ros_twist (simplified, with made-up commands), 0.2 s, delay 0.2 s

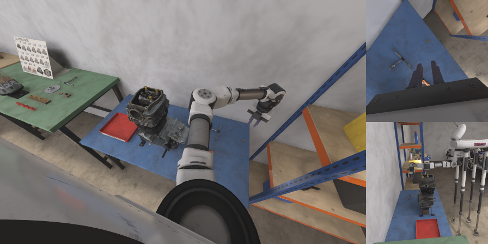R 822 -191 232, 1 0 -100, -46 -89 0, 22. Base. Head 21 50. Camera 242 28 794, 60 23 -77, 36 -93 0

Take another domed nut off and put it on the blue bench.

twist: {linear: {x: -0.099, y: 0.088, z: 0.243}, angular: {x: 0.01, y: 0.01, z: -0.93}}
gripper: {position: 0.022}
cmd_vel: {linear: {x: 0.000, y: 0.000}, angular: {z: 0.00}}
head: {pan: 0.00, tilt: 0.00}
